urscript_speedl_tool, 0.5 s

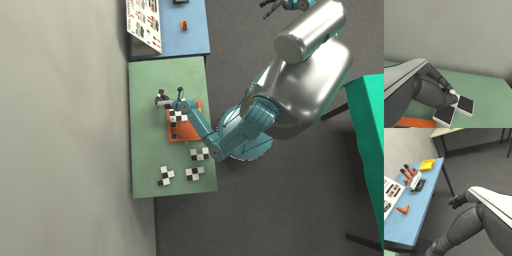R 368 1153 902, -77 59 -22, 0 35 94, 96, tips 15 -12 123, 21 106 124, 4 106 125. L -197 1320 478, -34 64 69, 89 0 45, 1, tips 15 -36 125, 15 -60 126, 7 -44 65. Base. Camera 1399, -1 98 22, 100 1 0

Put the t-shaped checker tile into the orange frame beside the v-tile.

speedl(in_tool([0.000, 0.000, 0.000, 0.00, 0.00, 0.00]), a=5) # right
rq_move(0) # right
set_thumb([0.000, 0.000, 0.000]) # right
set_index([0.000, 0.000, 0.000]) # right
set_middle([0.000, 0.000, 0.000]) # right
speedl(in_tool([-0.140, 0.095, -0.170, 0.26, -0.03, -0.21]), a=5) # left
rq_move(254) # left
set_thumb([0.000, 0.000, 0.000]) # left
set_index([0.000, 0.000, 0.000]) # left
set_middle([-0.002, 0.000, 0.001]) # left
set_base([0.000, 0.000, 0.000])
